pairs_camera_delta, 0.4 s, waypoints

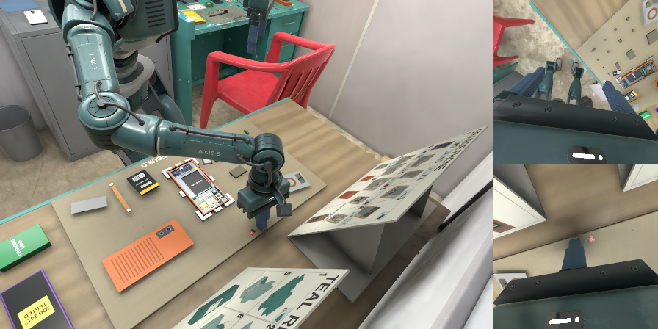R 35 140 696, -2 77 63, -81 36 -47, 0. L 27 -339 798, -12 68 72, -24 68 -69, 110. Base. Camera 614, 12 -68 -72

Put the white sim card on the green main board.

R: position x=+5 y=+9 z=+0 rotation rx=-0.3 ry=-0.3 rz=-0.6 grip=+3 | L: position x=+1 y=+1 z=+0 rotation rx=+0.1 ry=+0.0 rz=+0.0 | base forward=-1 left=+0 turn_left=+0.0
